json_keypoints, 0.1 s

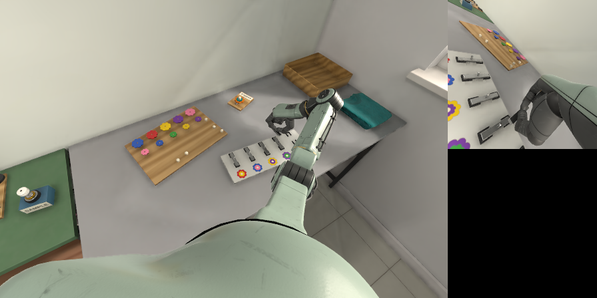R 743 60 58, 1 9 -100, 16 98 9, 0, tips 23 46 128, 25 65 130, 8 53 76, -13 51 67. Base. Head 24 54. Camera 97 30 740, 54 24 -81, 41 -91 0
{"arm": {"points": [742.0, 49.0, 177.9, 741.7, 50.1, 57.5, 744.9, 69.7, 59.3], "thumb": [22.6, 45.7, 128.0], "index": [24.9, 65.2, 130.0], "middle": [8.4, 53.5, 75.6], "ring": [-13.4, 51.0, 67.5]}, "base": [0.0, 0.0, 0.000], "head": [0.420, 0.944]}

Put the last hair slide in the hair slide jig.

{"arm": {"points": [753.3, 7.5, 172.5, 753.3, 7.6, 52.1, 757.7, 27.0, 53.8], "thumb": [23.5, 51.4, 125.6], "index": [25.9, 59.6, 127.2], "middle": [8.4, 53.5, 75.5], "ring": [-13.4, 50.9, 67.7]}}
